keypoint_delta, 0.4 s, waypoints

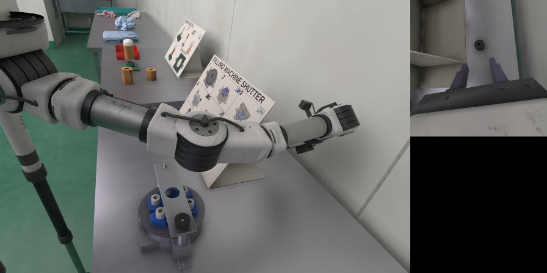R 271 427 607, -34 77 54, 89 8 44, 48. Base. Camera 503, 5 56 83, 100 -8 0

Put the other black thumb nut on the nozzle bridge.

R489522534499499503493489513 B500500500
